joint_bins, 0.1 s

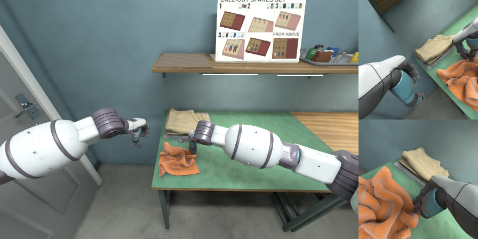R joints 88 40 -79 108 35 -74 68, 732 -78 804, -4 -1 -100, 100 5 -4, 0, tips 22 45 154, 30 66 156, 6 64 155. L joints 81 57 -61 120 41 -66 49, 709 187 909, 10 -3 -99, -97 24 -11, 44, tips 21 -26 153, 30 -90 154, 6 -90 155. Torso joints 435. Base. Head 0 37. Camera 224 0 1403, 80 0 -60, 0 -100 0

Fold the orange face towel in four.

129 128 129 129 129 127 128 0 128 129 128 128 128 128 128 128 128 128 128 128 128 128 128 128 95 128 128 128 128 128 128 128 128 128 128 128 128 128 128 128
